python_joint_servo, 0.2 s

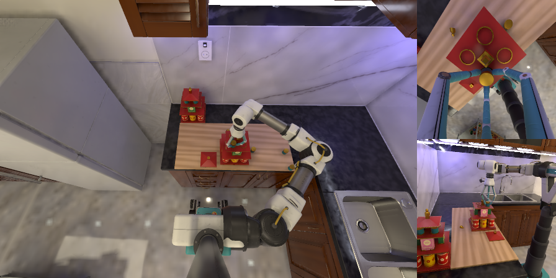R joints 84 47 -80 103 -94 95 42, 480 -151 231, 1 0 -100, -97 -24 -1, 32, tips 0 -22 199, 19 11 199, -20 12 199. Torso joints 478. Base. Camera 42 -7 1134, 46 2 -89, 2 -100 0
arm.servo_j([1.458, 0.815, -1.402, 1.805, -1.635, 1.666, 0.740])
arm.gripper.move(0.032)
arm.move_thumb(0.000, -0.022, 0.199)
arm.move_index(0.019, 0.011, 0.199)
arm.move_middle(-0.020, 0.012, 0.199)
torso.move(0.478)
base.move(0.000, 0.000, 0.000)

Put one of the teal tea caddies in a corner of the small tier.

arm.servo_j([1.467, 0.815, -1.396, 1.804, -1.626, 1.676, 0.740])
arm.gripper.move(0.036)
arm.move_thumb(0.000, -0.024, 0.199)
arm.move_index(0.021, 0.012, 0.199)
arm.move_middle(-0.022, 0.013, 0.199)
